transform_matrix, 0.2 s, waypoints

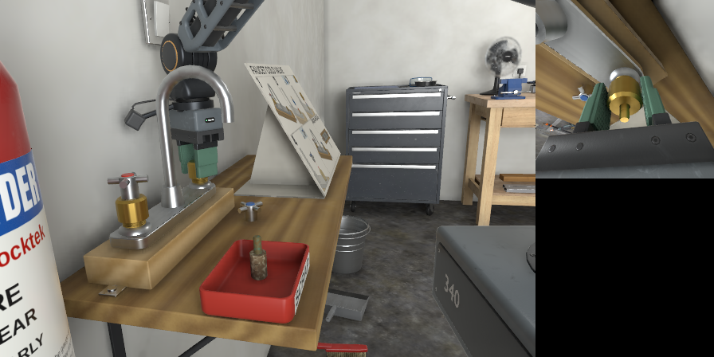R 496 -378 88, 0 0 -100, 73 -69 1, 39. Base. Camera 307 264 240, 10 -96 -26, -99 -9 -4
matrix: 0.685 0.729 0.003 0.496 0.729 -0.685 -0.005 -0.378 -0.001 0.006 -1.000 0.088; gripper: 0.039
base: 0.000 0.000 0.000

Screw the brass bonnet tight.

matrix: 0.817 0.577 0.002 0.496 0.577 -0.816 -0.005 -0.378 -0.001 0.006 -1.000 0.088; gripper: 0.028
